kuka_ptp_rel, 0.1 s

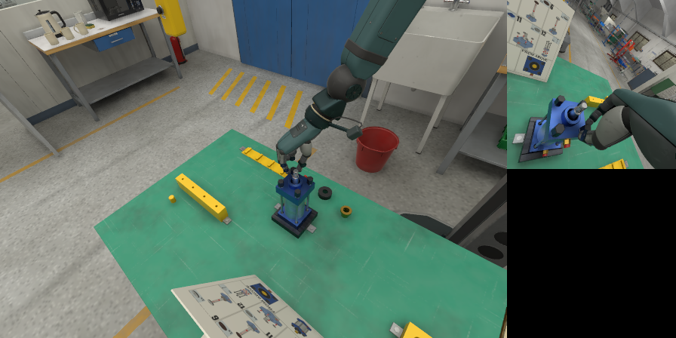R joints -52 68 87 -12 0, 435 503 182, 0 0 -100, 62 79 0, 5, tips 17 33 125, 16 60 126, 6 45 69. Torso joints 937. Base. Camera 184 859 645, 52 -46 -72, -74 -67 -11

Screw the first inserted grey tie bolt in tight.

GRIP(9.0)
SET_thumb({thumb_x -4.4, thumb_y 0.8, thumb_z 0.0})
SET_index({index_x 3.9, index_y -0.2, index_z 0.0})
